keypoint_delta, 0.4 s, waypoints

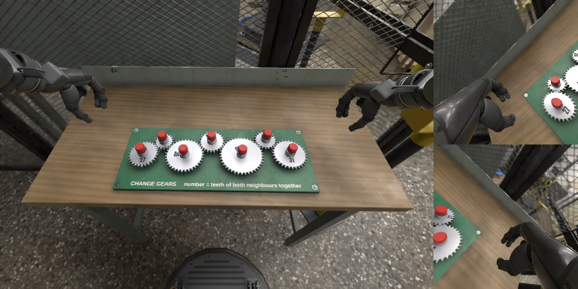R 339 372 348, 0 100 0, -12 0 99, 33, tips 14 23 124, 23 71 126, 6 71 126, -10 41 66, -21 39 60. L -300 339 349, 0 100 0, -21 0 -98, 36, tips 15 -21 124, 24 -72 126, 6 -72 125, -10 -40 66, -21 -39 60. Base. Head 0 50. Camera 481, 0 81 59, 100 0 0

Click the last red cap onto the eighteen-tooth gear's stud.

done
